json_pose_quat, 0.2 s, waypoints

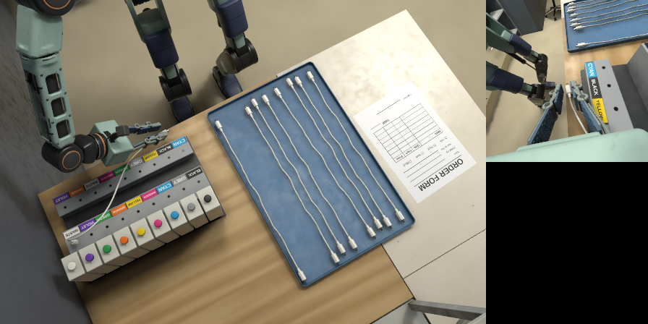R 375 -255 41, -11 72 -68, 99 15 1, 21. Base. Camera 827 -224 1160, -23 12 -96, 45 89 0
{"arm": {"position": [0.375, -0.255, 0.041], "rotation": [0.300, -0.596, -0.698, -0.260], "gripper": 0.021}, "base": [0.000, 0.000, 0.000]}

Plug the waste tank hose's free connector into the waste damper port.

{"arm": {"position": [0.376, -0.257, 0.025], "rotation": [0.299, -0.596, -0.698, -0.260]}}
